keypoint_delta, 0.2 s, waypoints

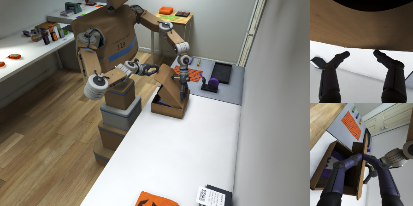R 10 676 1124, 66 42 62, 58 -81 -7, 0, tips 0 -6 145, 0 8 146. L 195 824 1042, 5 92 -40, 42 34 84, 60, tips 0 39 146, 0 -38 147. Base. Camera 947, 0 64 76, 100 0 0

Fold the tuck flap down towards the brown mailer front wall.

R501502500497504499502497499t500503499i500496498 L500500500t500501500i500500500 B500500500
